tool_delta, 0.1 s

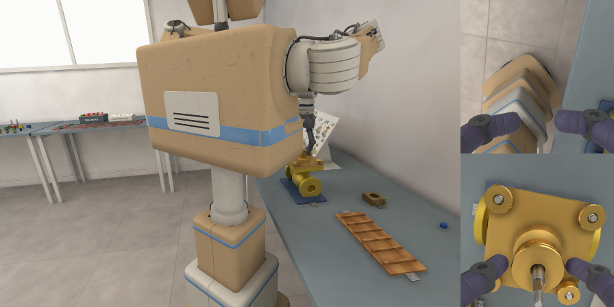R 283 316 895, 0 100 0, -26 0 97, 50, tips 0 -34 146, 0 33 146. L -18 187 1068, 0 100 0, 95 0 32, 25, tips 0 21 130, 0 -20 131. Base. Camera 504, -2 34 94, 100 5 0

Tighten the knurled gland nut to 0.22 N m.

R500500499500500443501t500499500i500500500 L500500500500500500501t500500500i500501500
